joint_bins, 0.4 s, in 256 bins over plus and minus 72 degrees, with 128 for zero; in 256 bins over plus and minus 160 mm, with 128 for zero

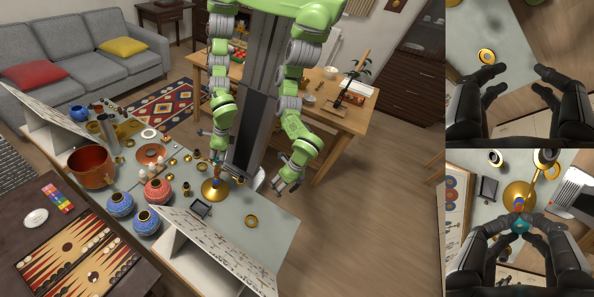R joints -37 18 50 48 114 155 -52, 490 114 234, 0 0 -100, -92 -40 0, 2, tips 19 -9 146, 18 9 147, -18 10 146, -18 -10 146. L joints 30 -28 87 50 127 139 65, 414 390 183, 0 0 -100, -86 52 0, 42, tips 18 29 146, 18 -29 147, -18 -29 147, -18 29 147. Torso joints 733. Base. Camera 973 398 883, -60 -34 -72, -57 82 10

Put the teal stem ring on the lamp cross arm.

128 128 127 128 128 128 128 2 128 128 128 128 128 128 128 128 128 128 128 128 128 128 128 128 128 128 128 85 128 128 128 128 128 128 128 128 128 128 128 128 128 128 128 128
